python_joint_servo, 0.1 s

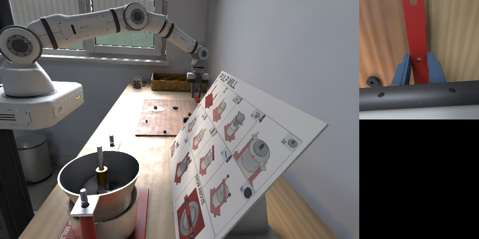R joints -29 67 49 0 63 -64, 702 353 925, 0 1 -100, 100 4 0, 26. Torso joints 591. Base. Camera 541 -743 1202, 7 93 -36, 100 -5 6
arm.servo_j([-0.501, 1.175, 0.857, 0.007, 1.108, -1.115])
arm.gripper.move(0.026)
torso.move(0.591)
base.move(0.000, 0.000, 0.000)

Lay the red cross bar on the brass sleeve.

arm.servo_j([-0.498, 1.169, 0.866, 0.007, 1.105, -1.117])
arm.gripper.move(0.000)
